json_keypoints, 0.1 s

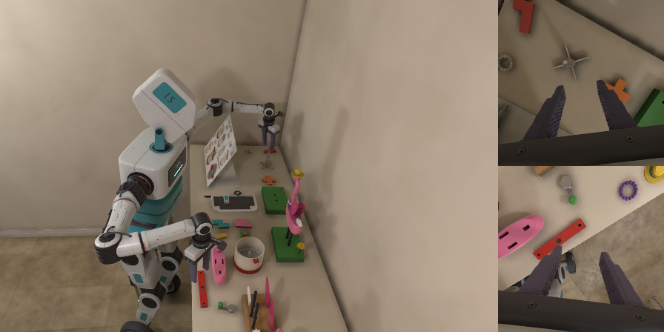R 385 -379 192, 0 0 -100, -34 -94 0, 62. L 469 635 193, 9 15 -98, 84 -54 -1, 52. Base. Camera 650 -1255 1343, -12 81 -57, 97 22 11
{"right": {"points": [385.0, -378.8, 312.1, 399.3, -340.5, 192.1, 371.2, -417.1, 192.0]}, "left": {"points": [458.1, 616.5, 310.7, 499.5, 615.5, 192.4, 438.9, 654.4, 192.8]}, "base": [0.0, 0.0, 0.000]}

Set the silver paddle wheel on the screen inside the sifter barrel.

{"right": {"points": [385.1, -378.8, 312.0, 399.3, -340.6, 192.0, 371.2, -417.2, 192.0]}, "left": {"points": [463.7, 653.2, 284.2, 506.6, 657.1, 166.6, 443.2, 691.1, 166.6]}}
